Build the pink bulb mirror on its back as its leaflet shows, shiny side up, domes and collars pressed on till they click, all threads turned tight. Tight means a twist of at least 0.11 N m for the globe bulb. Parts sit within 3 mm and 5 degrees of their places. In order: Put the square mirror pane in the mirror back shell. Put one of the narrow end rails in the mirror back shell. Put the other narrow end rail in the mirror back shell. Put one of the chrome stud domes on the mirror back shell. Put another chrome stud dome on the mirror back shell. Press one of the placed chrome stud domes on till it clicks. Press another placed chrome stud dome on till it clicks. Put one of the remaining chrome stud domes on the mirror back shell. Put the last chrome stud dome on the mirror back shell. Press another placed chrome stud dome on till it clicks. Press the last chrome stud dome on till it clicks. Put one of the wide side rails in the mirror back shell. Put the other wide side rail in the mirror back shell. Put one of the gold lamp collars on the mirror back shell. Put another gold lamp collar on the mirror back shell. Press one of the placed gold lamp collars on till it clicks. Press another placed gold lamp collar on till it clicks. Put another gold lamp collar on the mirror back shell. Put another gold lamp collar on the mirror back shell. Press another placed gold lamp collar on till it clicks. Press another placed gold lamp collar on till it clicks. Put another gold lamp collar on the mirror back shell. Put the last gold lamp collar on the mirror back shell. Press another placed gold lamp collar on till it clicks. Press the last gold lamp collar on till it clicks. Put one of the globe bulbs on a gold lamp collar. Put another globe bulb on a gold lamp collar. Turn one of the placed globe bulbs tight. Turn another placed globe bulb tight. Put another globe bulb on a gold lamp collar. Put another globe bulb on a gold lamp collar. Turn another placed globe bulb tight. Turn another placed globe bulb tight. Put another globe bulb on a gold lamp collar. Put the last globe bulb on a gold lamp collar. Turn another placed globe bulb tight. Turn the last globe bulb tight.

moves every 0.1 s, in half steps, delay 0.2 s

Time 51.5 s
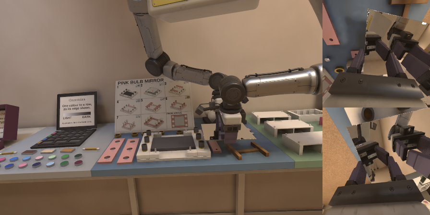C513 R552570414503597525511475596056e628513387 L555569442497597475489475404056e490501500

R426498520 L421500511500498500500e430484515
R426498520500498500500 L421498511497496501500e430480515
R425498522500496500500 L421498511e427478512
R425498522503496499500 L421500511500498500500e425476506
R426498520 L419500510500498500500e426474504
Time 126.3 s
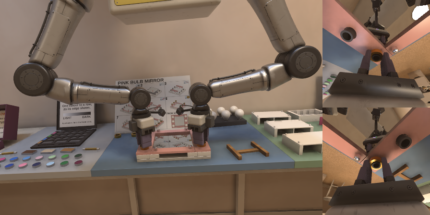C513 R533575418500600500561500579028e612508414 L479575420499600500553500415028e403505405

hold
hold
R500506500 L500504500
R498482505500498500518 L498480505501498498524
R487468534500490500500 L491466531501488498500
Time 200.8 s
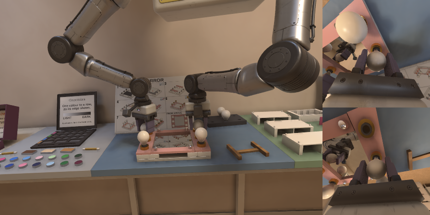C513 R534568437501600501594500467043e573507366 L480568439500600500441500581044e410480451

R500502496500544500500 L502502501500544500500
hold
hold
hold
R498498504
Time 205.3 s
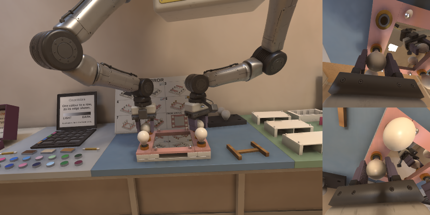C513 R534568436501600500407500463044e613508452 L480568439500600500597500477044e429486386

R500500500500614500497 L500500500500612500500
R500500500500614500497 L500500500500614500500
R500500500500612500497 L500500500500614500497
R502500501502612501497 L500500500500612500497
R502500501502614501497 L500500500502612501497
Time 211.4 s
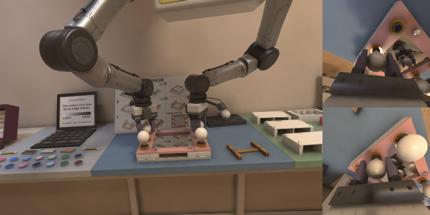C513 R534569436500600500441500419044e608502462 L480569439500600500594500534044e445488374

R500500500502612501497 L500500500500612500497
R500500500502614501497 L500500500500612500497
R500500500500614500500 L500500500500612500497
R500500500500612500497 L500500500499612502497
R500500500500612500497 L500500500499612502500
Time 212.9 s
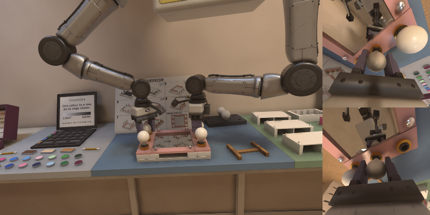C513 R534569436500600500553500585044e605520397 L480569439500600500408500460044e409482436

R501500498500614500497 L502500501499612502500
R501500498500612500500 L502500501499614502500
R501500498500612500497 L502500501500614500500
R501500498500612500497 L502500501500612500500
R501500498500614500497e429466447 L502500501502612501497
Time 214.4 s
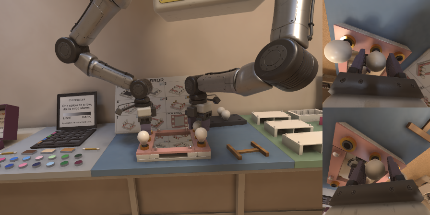C513 R534569436501600500571500429054e575507367 L480569439500600500481500598054e412481455

R500500500499388502500 L500500500500388500500
R500500500499386502500 L500500500501386498500e492502453
R499500502498386499500 L500500500501388498500
R500502500498388499500 L500500500500388500500
R499500502500388500500 L499500502500386500500
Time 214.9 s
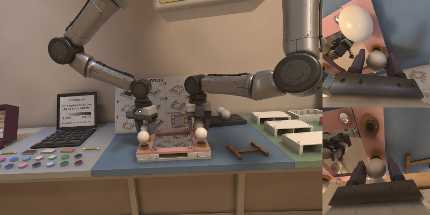C513 R534569436501600500598499521054e594516381 L480569439500600500408500539054e410481444

R500500500500388500500 L500500500500386500500
R500500500498388499500e552510584 L501500498500388500500
R500500500498388499500 L502500501500388500500
R501500503497386501500 L500500500500386500500
R500500500497386501500 L498500499500386500500
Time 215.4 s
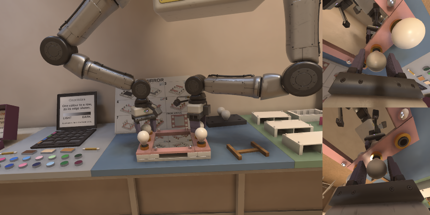C513 R534569436501600501532499595054e607520402 L480569439500600500420500440054e409482433

R500500500500388500500 L500500500500388500500e510506432
R498500499500388500500 L502500501500388500500
R500500500498388499500 L501500498500386500500
R499500502498388499500 L500500500502386501500
R499500502499388502500 L499500502500388500500
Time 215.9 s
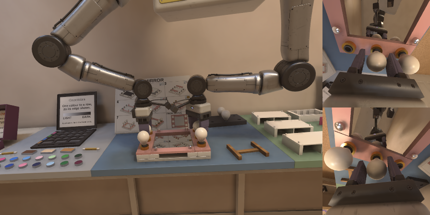C513 R534570436501600500434500575054e614518424 L480569439500600500512500401054e412484415

R500498500499386502500 L500500500500388500500
R498498499498386499500 L500500500500388500500
R498500499498388499497 L500500500500388500497
R500500500500388500497 L498500499500388500497
R502500501500388500497 L500500500502388501497
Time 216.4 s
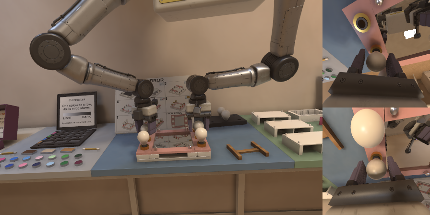C513 R534570436500600500402500481054e613510447 L480569439500600500592500460054e424486392

R500500500498388499497 L501500498502388501500
R500500500498412499500 L501500498500412500497
R500498500500456500497 L500500500500456500500
L499500502499490502497
R497500501500500500497
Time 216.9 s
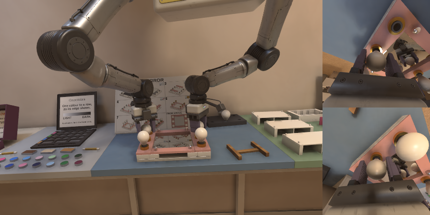C513 R534570436501600500447501415045e607501464 L480569439500600500592500540048e445488374

L500500500500500500497
R498500499500500500497
R498500499499526502497 L500500500500526500497
R497500501499570502497 L500500500500570500497
R497500501500600500497 L500500500500600500497
R497500501500610500497 L500500500500610500497
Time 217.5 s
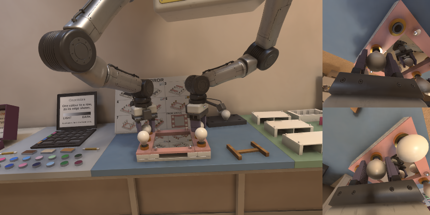C513 R534569436500600500436500423044e609504460 L480569439500600500596500527044e439487378

R499500502499612502497 L500500500500612500497
R499500502502612501497e520538410 L500500500500612500497
R499500502502612501500 L500500500500612500497
R501500503500612500497 L500500500500610500497
R501500503500612500497 L500500500500610500497
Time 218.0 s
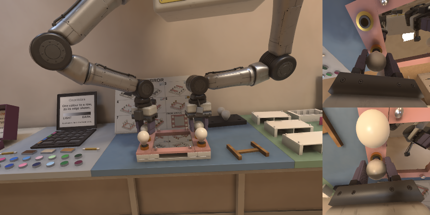C513 R534570436501600500401500513044e615514438 L480569439500600500574500433044e418485402

R502500501502612501497 L500500500500610500497
R502500501502612501497 L500500500500612500500
R502500501500612500500 L499500502499612502500
R502500501500612500497 L499500502499612502500
R503500499500610500497 L499500502500610500500
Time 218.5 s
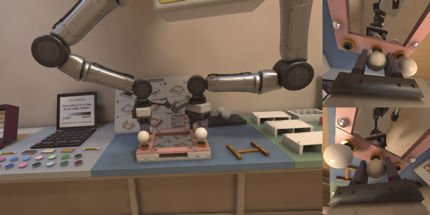C513 R533570436500600500460500592043e612519415 L480570439500600500481500402044e410483424

R503500499500610500500 L499500502500610500500
R503500499500610500500 L499500502502610501500
R503500499500612500497 L499500502502612501500
R503500499500612500500 L501500503500612500500
R503500499500610500497e450486430 L501500503500610500500
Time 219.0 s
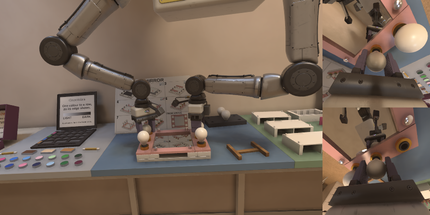C513 R533570436500600501558500582043e603519393 L480570439500600500406500465044e409482438

R502500496500610500500 L501500503500610500500
R501500498500612500500 L501500503502612501500
R500500500499614502500 L502500501502614501500
R501500503500614500500e430468445 L502500501500614500500
R501500503502614501500 L502500501500614500500
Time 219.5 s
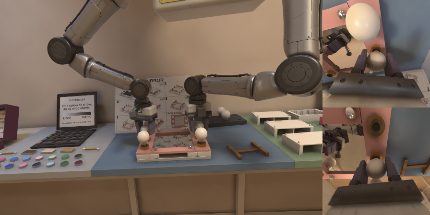C513 R534570436500600500600500494045e587514375 L480570439500600501421500561045e411481449

R503500503502594501512 L505500502500594500512
R500500500500558500500 L504500502500558500500
R502500501501526498500 L506500501498528499500
hold
hold
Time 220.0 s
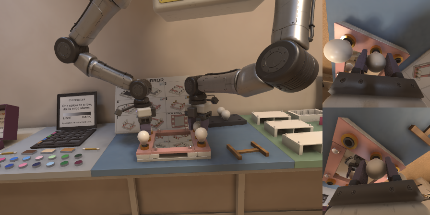C513 R534570436500600500568499427044e574507367 L479570439500600500485500599046e412481456

hold
hold
hold
hold
R500474500 L500474500
R500452500 L500452500
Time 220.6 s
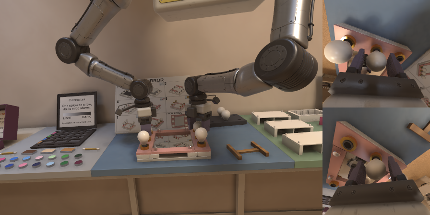C513 R534570436501600500567500426057e573507367 L480570439500600500488500599057e412481456

R498462499 L498462499e491484509
R500486500 Le503494523
Le511498533
Le514498539
Le515500540
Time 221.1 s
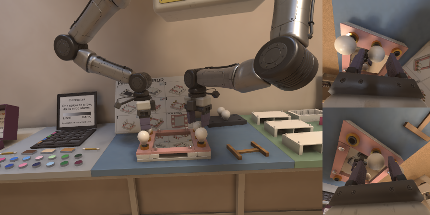C513 R534563436501600500567500426057e572506365 L480563439500600500488500599057e411478461

Le516500538
R504494502500496500503 L507496503500494500503e520502535
R519474506500474500500 L532486512500470500500e523512523
R540458513500452500500e556524516 L560480522500446500500
R562468519500436500500e583534530 L581488529500432500500
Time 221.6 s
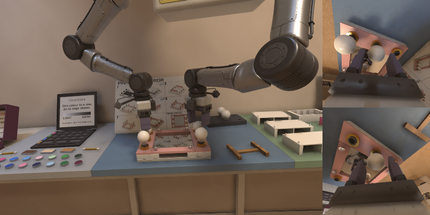C513 R534562436501600500569500428057e574507365 L481562439500600500484500599057e416479470

R575490524498428499500 L588498532500426500500
R580504527498424499500 L592504534500424500500
R580508527500424500500 L592506534500424500500
R581508525500426500500 L592506534500426500500
R581506525500426500500 L592506534500426500500
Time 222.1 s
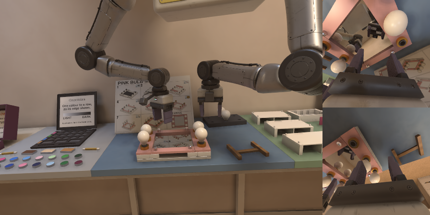C513 R552557442501600500598499482060e600515375 L503561448500600500428500569060e429493469

R580508527498424499500 L589506535500424500500
R580508527498424499500 L589506537501424498500
R580508527500426500500 L586504542501424498500
R581506525499426502500 L584504548500426500500
R580506527500426500500 L581504553500426500500
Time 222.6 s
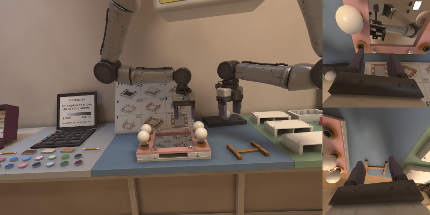C513 R573559449501600500587499549060e629513388 L527562457500600500400500506060e448507465

R578508526500426500500 L578504556502424501500
R578508526498424499500 L575504557502424501500
R581508525498424499500 L577506558500426500500
R578506526500428500500 L578504561501426498500
R571506523500434500500 L579504559501424498500
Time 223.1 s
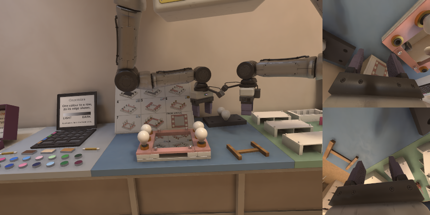C513 R595561455501600500536500593060e654502400 L548564471500600500420500441060e470515460

R555504518500446500500 L577504558502424501500
R540504513500462500500 L577504558502426501500
R519502506500480500500 L574504559502428501500
L568504554501432498500
R498500499 L555502544501446498500
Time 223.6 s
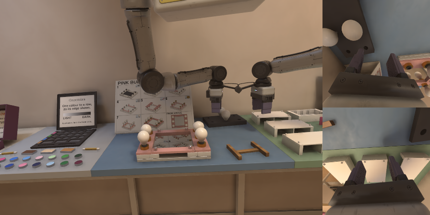C513 R610563460501600500488500599060e665493405 L569565487500600500476500403060e496516458

L539502530502462501500
L520500515502480501500
hold
hold
hold
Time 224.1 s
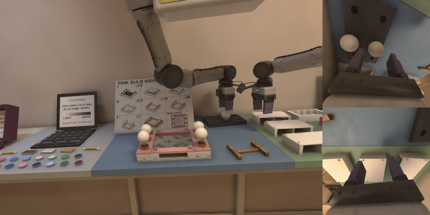C513 R610563460501600500487500599060e665493405 L580565495499600500513500401060e508514458

L502526501
L502552501501500498497
L500558500501500498497
L501546498
L500526500
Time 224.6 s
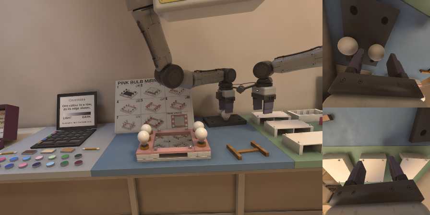C513 R610563460501600500487500599060e665493405 L580572495500600500513500401060e509514458

L500508500500500500497
hold
L500498500500500500497
hold
L500500500500500500497
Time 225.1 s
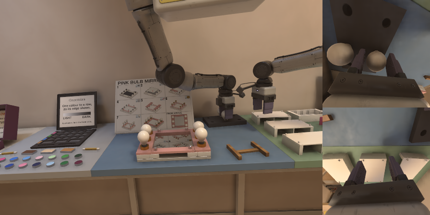C513 R610563460501600500487500599060e665493405 L580577495500600500513500401051e509514458

hold
L500500500500500500497
hold
L500500500500500500497
hold
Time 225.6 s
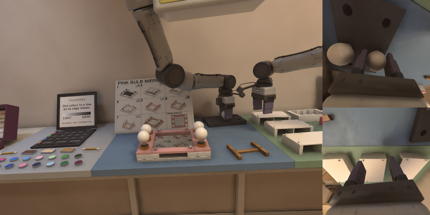C513 R610563460501600500487500599060e665493405 L580577495500600500513500401045e509514458

L500488500500500500497
L500464500500500500497
L486450496500492500497
L461452485498476499497
R493500512 L434466475497462501497
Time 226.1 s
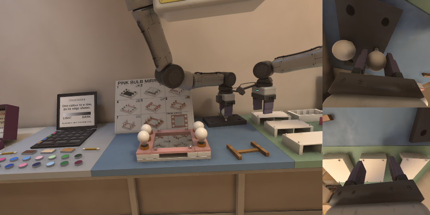C513 R610563460501600500487500599060e665493405 L579571495501600501515501401044e507514457

R476502540 L416482467499456502497e439524436
R461504568 L410490467500452500497
R449504587499500502500 L406494465500452500497
R445504596 L406496465499452502497
R443504599 L410496467499452502497
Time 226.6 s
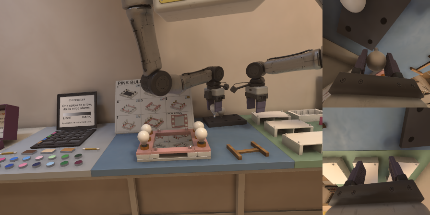C513 R603563473500600500487500599060e658499415 L559565487501600500552499414044e491520441

R444506598 L411496465499452502497
R445506596 L409496464500452500497
R445504596 L411496465500452500497
R445504596 L410494467499452502497
R452502584 L410494467499452502497
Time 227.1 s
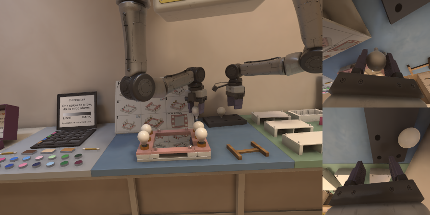C513 R588565499500600499487501599060e640505438 L535564478501600500584499445044e475519421

R463502564 L411496465500454500497
R478502540 L411496463500454500497
R489502519 L411494465499452502497
L411494465499452502500
R501500498 L411496465500454500500
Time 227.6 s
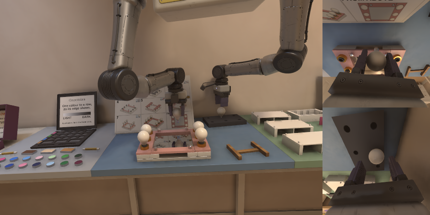C513 R579565514500600500487500599060e628505450 L510562469500600499599500486044e464513402

L411496465500454500500
L410494467500452500497
L418494468499456502500
L431496472499464502500
L453502482500476500497
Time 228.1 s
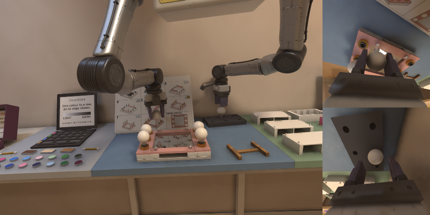C513 R579565514500600500487500599060e629505450 L487560460501600499596500529044e459503384

L479514493502488501497
L496518498502496501497
L502512501500500500497
L500502500499502502497
L500500500499500502497
